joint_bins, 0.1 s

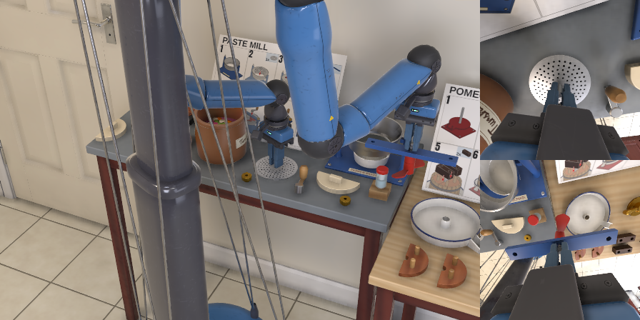R joints 4 4 107 0 -112 -29, 450 -243 209, 0 0 -100, 41 -91 0, 9. L joints -20 -11 90 0 -79 19, 333 126 24, 0 0 -100, -1 -100 0, 11. Torso joints 845. Base. Camera -722 -1023 1087, 52 65 -56, 77 -64 -3

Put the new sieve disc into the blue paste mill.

128 128 128 128 128 128 0 128 127 133 128 124 128 0 128 128 128 128
